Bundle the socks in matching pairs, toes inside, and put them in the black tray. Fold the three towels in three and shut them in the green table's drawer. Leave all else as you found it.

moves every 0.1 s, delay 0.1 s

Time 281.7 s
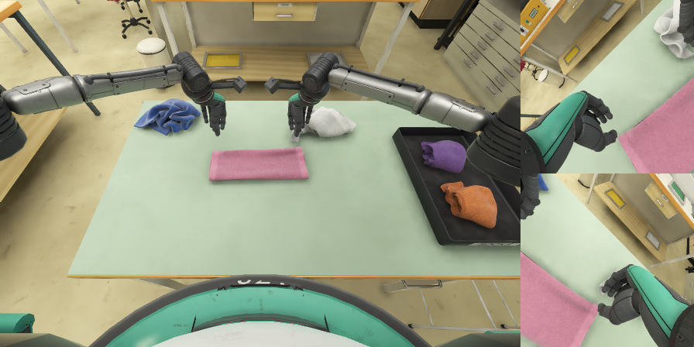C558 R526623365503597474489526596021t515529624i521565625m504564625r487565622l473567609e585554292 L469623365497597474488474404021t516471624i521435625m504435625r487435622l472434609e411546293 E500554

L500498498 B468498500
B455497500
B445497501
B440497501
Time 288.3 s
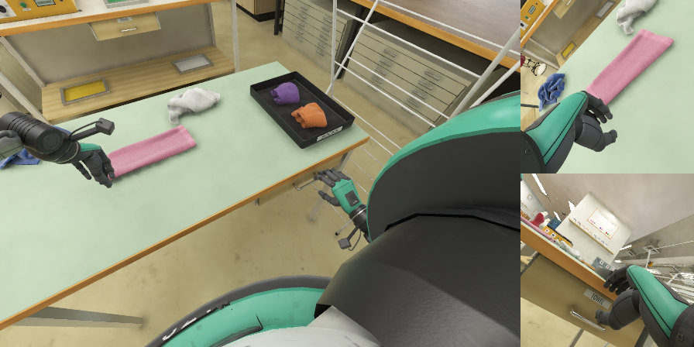C555 R554656344457557570471418548044t515517624i521577625m504576625r487577622l473579609e579597240 L402623329511597476540474412021t516471624i521435625m504435625r487435622l472434609e390547238 E469552

R499525505502500501500
R499512502
hold
R500500499
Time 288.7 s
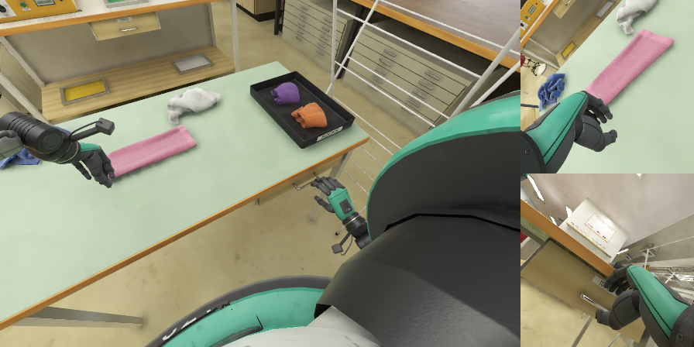C555 R553665346456553572472415546044t515517624i521577625m504576625r487577622l473579609e575600246 L402624329511597476540474412021t516471624i521435625m504435625r487435622l472434609e390547238 E469552

hold
hold
R498503505t500505500i500496500m500495500r500495500l500497500
R495506510t500506500i500495500
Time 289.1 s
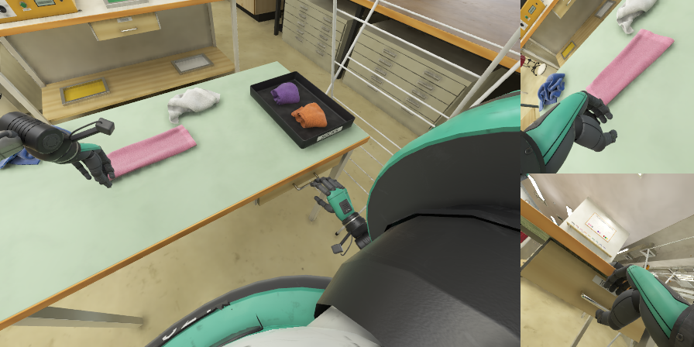C555 R553665346456554572472416546044t515517624i521577625m504576625r487576622l473579609e575600247 L402624329511597476540474412021t516471624i521435625m504435625r487435622l472434609e390547238 E469552

R492509516m500495500r500495500l500497500
R491511518t501500500m500499500r500497500l500496500
R490512519t501508498i500496499m500497499l500496500
R490512519t500501500i500498500m500498500l500500499
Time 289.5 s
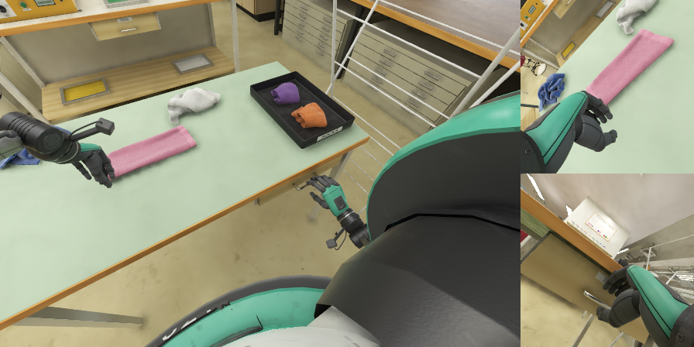C555 R550669352456554572472416546034t515522624i521572625m504571625r487570622l473574609e571602257 L402624329511597476540474412021t516471624i521435625m504435625r487435622l472434609e390547238 E469552

R491510517t500505500i500497500m500498500l500498500
R493508513t501513497i499493499m500496499l500499500
R496504507t500501500i500499500m500499500
Rt499495501i500502501m500501501
